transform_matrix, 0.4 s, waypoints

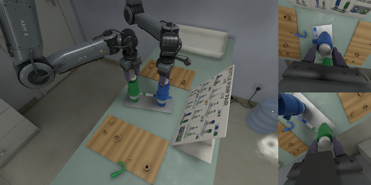R 168 -43 216, 0 0 -100, -40 -91 0, 51. L 332 1 217, 0 0 -100, -3 -100 0, 51. Base. Camera 473 -507 724, -33 56 -76, 89 46 -4
right matrix: 0.914 -0.405 0.001 0.168 -0.405 -0.914 0.003 -0.043 -0.001 -0.003 -1.000 0.216; gripper: 0.051
left matrix: 1.000 -0.029 0.002 0.332 -0.029 -1.000 0.003 0.001 0.002 -0.003 -1.000 0.217; gripper: 0.051
base: 0.000 0.000 0.000

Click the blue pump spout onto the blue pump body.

right matrix: 0.914 -0.405 0.001 0.168 -0.405 -0.914 0.003 -0.043 -0.001 -0.003 -1.000 0.238
left matrix: 0.995 0.101 0.003 0.329 0.101 -0.995 0.002 0.017 0.003 -0.002 -1.000 0.261
